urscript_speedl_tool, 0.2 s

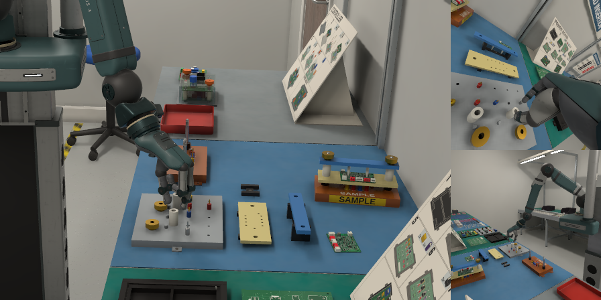R -71 611 1305, 5 100 -4, 78 -6 -62, 14, tips 15 27 124, 15 67 126, 7 44 71. Base. Camera 679, 1 36 93, 100 -4 0

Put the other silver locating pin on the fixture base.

speedl(in_tool([-0.036, 0.126, 0.001, -0.01, -0.01, 0.07]), a=5)
rq_move(219)
set_thumb([0.000, 0.000, 0.000])
set_index([0.000, 0.000, 0.000])
set_middle([0.000, -0.001, 0.006])
set_base([0.000, 0.000, 0.00])
